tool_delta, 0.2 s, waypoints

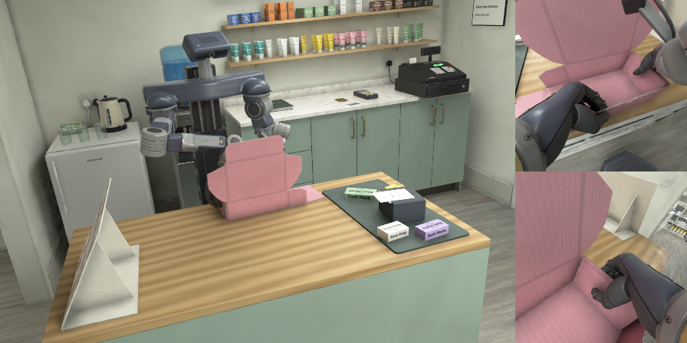R -178 651 1416, 15 92 -36, -73 -14 -67, 16, tips 19 32 123, 20 66 124, 4 60 123, -12 64 122, -28 66 109. L -47 643 1558, -58 81 -7, -25 -10 96, 0, tips 19 -41 122, 23 -53 124, 5 -54 124, -12 -55 121, -26 -53 109. Base. Camera 1555, -3 35 93, 100 8 0

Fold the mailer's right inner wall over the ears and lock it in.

R508509509484512499488t497511497i501499500m500501501r500500500l500500500 L495500504498500498500t501469482i497517491m500508496r500502499l500502499 B500500500
